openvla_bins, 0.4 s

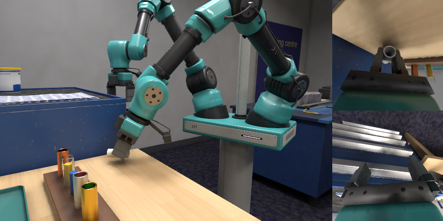R -188 -53 950, -1 99 17, 82 10 -57, 94. L -128 115 652, -47 87 15, -5 15 -99, 24. Camera 257, 1 -99 -17

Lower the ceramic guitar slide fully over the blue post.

128 128 128 128 128 128 255 127 121 103 94 166 126 39
